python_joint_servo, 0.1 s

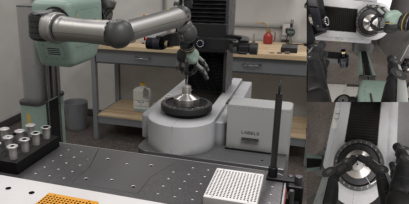R joints 88 17 -79 81 -70 18 147, 557 96 195, -11 59 -80, 98 19 0, 0, tips 0 -10 144, 23 79 144, 0 6 147, -23 79 144. L joints 161 12 -142 88 -75 68 -128, 499 173 466, 0 0 -100, 0 -100 0, 126, tips 0 76 145, 23 -74 147, 0 -74 147, -23 -74 147. Torso joints 775. Camera 1020 -1668 597, -32 91 -28, 94 33 0
right.servo_j([1.538, 0.303, -1.383, 1.406, -1.217, 0.319, 2.558])
right.gripper.move(0.000)
right.move_thumb(0.000, -0.010, 0.144)
right.move_index(0.023, 0.079, 0.144)
right.move_middle(0.000, 0.006, 0.147)
right.move_ring(-0.023, 0.079, 0.144)
left.servo_j([2.811, 0.209, -2.470, 1.534, -1.302, 1.191, -2.243])
left.gripper.move(0.126)
left.move_thumb(0.000, 0.076, 0.145)
left.move_index(0.023, -0.074, 0.147)
left.move_middle(0.000, -0.074, 0.147)
left.move_ring(-0.023, -0.074, 0.147)
torso.move(0.775)

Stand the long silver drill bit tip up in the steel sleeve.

right.servo_j([1.538, 0.306, -1.382, 1.407, -1.218, 0.321, 2.555])
right.move_thumb(0.000, -0.004, 0.142)
right.move_index(0.023, 0.080, 0.144)
right.move_middle(0.000, -0.005, 0.142)
right.move_ring(-0.023, 0.080, 0.144)
